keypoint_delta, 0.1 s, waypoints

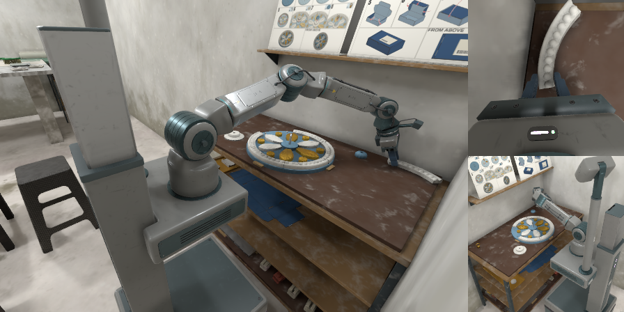R 636 417 744, 47 88 -9, -54 20 -81, 33. Base. Camera 458, 1 49 87, 100 -2 0

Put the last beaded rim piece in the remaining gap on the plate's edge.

R473499464480502540519498543 B500500500
